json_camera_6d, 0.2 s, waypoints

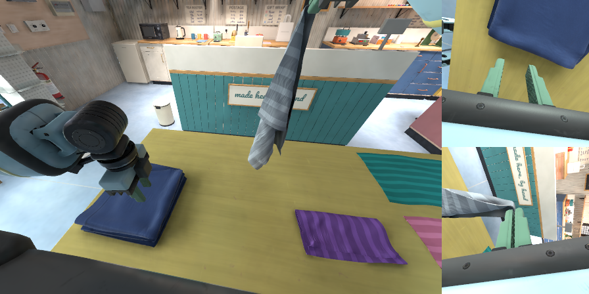R 180 -272 277, 13 -19 97, 8 -98 -20, 2. L -209 117 397, 0 73 68, -3 -68 73, 34. Base. Head 9 43. Camera 1367, 0 -73 -68
{"right": {"position": [0.180, -0.272, 0.277], "rotation": [-0.989, -0.099, 0.108, 0.076, -0.977, -0.200], "gripper": 0.002}, "left": {"position": [-0.209, 0.117, 0.397], "rotation": [-1.000, 0.018, -0.019, -0.026, -0.682, 0.731], "gripper": 0.034}, "base": [0.000, 0.000, 0.000], "head": [0.149, 0.749]}

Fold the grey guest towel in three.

{"right": {"position": [0.170, -0.271, 0.278], "rotation": [-0.989, -0.100, 0.106, 0.077, -0.977, -0.200], "gripper": 0.000}, "left": {"position": [-0.209, 0.118, 0.397], "rotation": [-1.000, 0.010, -0.013, -0.016, -0.682, 0.732], "gripper": 0.034}, "base": [0.000, 0.000, 0.000], "head": [0.156, 0.746]}
